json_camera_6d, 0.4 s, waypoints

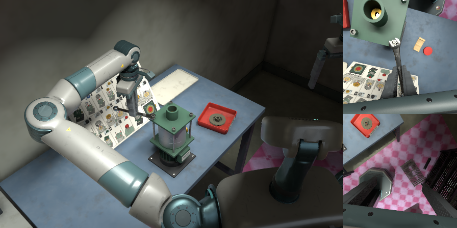R 547 -108 1079, 0 72 70, 99 -10 10, 128. L -144 -10 1197, 0 73 69, -31 65 -69, 13. Base. Camera 1088, 0 -72 -69
{"right": {"position": [0.547, -0.108, 1.079], "rotation": [-0.141, -0.689, 0.710, 0.990, -0.098, 0.102], "gripper": 0.128}, "left": {"position": [-0.144, -0.010, 1.197], "rotation": [0.950, 0.211, -0.229, -0.312, 0.654, -0.689], "gripper": 0.013}, "base": [0.000, 0.000, 0.000]}

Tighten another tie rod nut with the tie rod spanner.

{"right": {"position": [0.547, -0.108, 1.080], "rotation": [-0.141, -0.689, 0.711, 0.990, -0.098, 0.102], "gripper": 0.128}, "left": {"position": [-0.129, -0.029, 1.217], "rotation": [0.758, 0.450, -0.472, -0.652, 0.528, -0.544], "gripper": 0.000}, "base": [0.000, 0.000, 0.000]}
